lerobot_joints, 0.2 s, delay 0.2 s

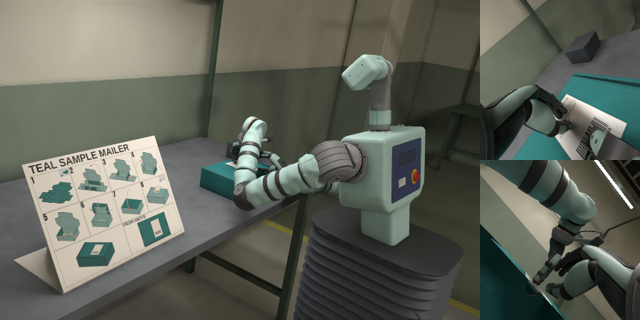R joints 49 18 -67 116 -29 -96 101, 492 45 889, 89 9 -45, 44 11 89, 24, tips 13 21 104, 18 57 105, 3 58 106. L joints 58 23 -24 104 64 -113 72, 580 55 869, 2 -11 -99, -97 25 -5, 13, tips 12 -26 105, 17 -51 105, 3 -52 105. Torso joints 156. Base. Camera -469 1346 1441, 60 -74 -32, -74 -66 14
{"right_j1.pos": 49.1, "right_j2.pos": 18.5, "right_j3.pos": -66.9, "right_j4.pos": 115.9, "right_j5.pos": -28.6, "right_j6.pos": -96.4, "right_j7.pos": 101.1, "right_grip.pos": 29, "right_thumb_x.pos": 12.8, "right_thumb_y.pos": 21.2, "right_thumb_z.pos": 104.3, "right_index_x.pos": 17.8, "right_index_y.pos": 57.5, "right_index_z.pos": 105.4, "right_middle_x.pos": 3.3, "right_middle_y.pos": 57.6, "right_middle_z.pos": 105.6, "left_j1.pos": 58.4, "left_j2.pos": 22.8, "left_j3.pos": -23.9, "left_j4.pos": 104.2, "left_j5.pos": 64.3, "left_j6.pos": -112.5, "left_j7.pos": 72.0, "left_grip.pos": 16, "left_thumb_x.pos": 12.1, "left_thumb_y.pos": -26.5, "left_thumb_z.pos": 104.6, "left_index_x.pos": 17.4, "left_index_y.pos": -51.4, "left_index_z.pos": 105.3, "left_middle_x.pos": 3.4, "left_middle_y.pos": -51.7, "left_middle_z.pos": 104.5, "t1.pos": 155.6, "forward.pos": 0.0, "left.pos": 0.0, "turn_left.pos": 0.0}

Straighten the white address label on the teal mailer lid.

{"right_j1.pos": 48.7, "right_j2.pos": 18.2, "right_j3.pos": -67.0, "right_j4.pos": 116.8, "right_j5.pos": -28.6, "right_j6.pos": -97.0, "right_j7.pos": 100.4, "right_grip.pos": 30, "right_thumb_x.pos": 13.1, "right_thumb_y.pos": 20.9, "right_thumb_z.pos": 104.2, "right_index_x.pos": 17.9, "right_index_y.pos": 57.8, "right_index_z.pos": 105.4, "right_middle_x.pos": 3.4, "right_middle_y.pos": 57.3, "right_middle_z.pos": 105.6, "left_j1.pos": 57.7, "left_j2.pos": 22.9, "left_j3.pos": -24.1, "left_j4.pos": 103.9, "left_j5.pos": 63.0, "left_j6.pos": -110.9, "left_j7.pos": 70.9, "left_grip.pos": 8, "left_thumb_x.pos": 11.0, "left_thumb_y.pos": -32.2, "left_thumb_z.pos": 103.3, "left_index_x.pos": 17.4, "left_index_y.pos": -51.6, "left_index_z.pos": 105.4, "left_middle_x.pos": 3.3, "left_middle_y.pos": -52.4, "left_middle_z.pos": 105.1, "t1.pos": 155.0, "forward.pos": 0.2, "left.pos": 0.0, "turn_left.pos": 0.0}
